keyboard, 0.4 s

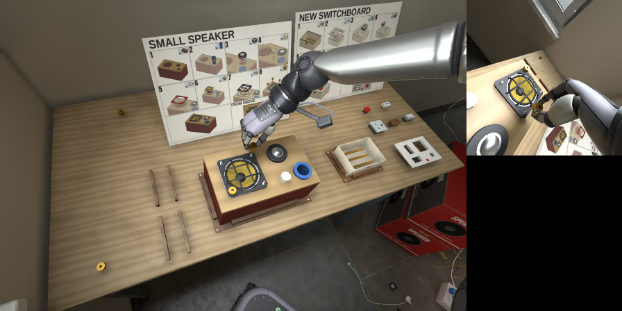R 89 454 307, -1 100 -1, -91 -1 -42, 6, tips 13 26 104, 13 51 105, 6 38 53, -8 35 47. Base. Camera 630, 8 85 52, 100 -9 0

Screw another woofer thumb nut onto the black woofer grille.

> f1 x6
